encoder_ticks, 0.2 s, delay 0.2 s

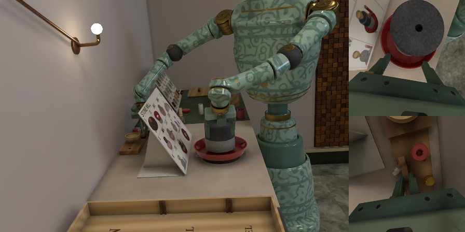R joints 53 56 -78 55 107 -59 -25, 469 -502 28, 11 8 -99, 58 -82 0, 13. L joints 71 1 -78 36 121 -99 -75, 523 24 133, -30 -28 -91, -70 72 1, 84. Torso joints 366. Base. Camera 1510 770 603, -67 -68 -30, -68 72 -10
2652,2680,1157,2669,3262,1371,1764,13,2858,2061,1158,2456,3425,918,1197,84,366,0,0,2048

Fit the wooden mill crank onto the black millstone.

2692,2751,1161,2786,3255,1311,1846,0,2858,2061,1158,2455,3425,918,1196,84,366,0,0,2048
